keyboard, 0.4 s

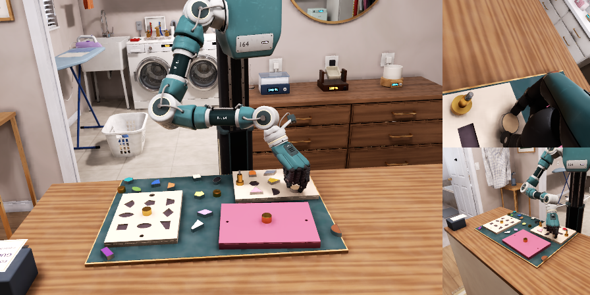R 196 571 1027, -1 100 1, 69 1 -72, 15, tips 16 24 125, 16 63 126, 7 45 63, -10 43 56, -22 42 51. Base. Camera 1495, -2 39 92, 100 4 0

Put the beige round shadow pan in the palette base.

> thumb -1 -12 2 index -2 12 3
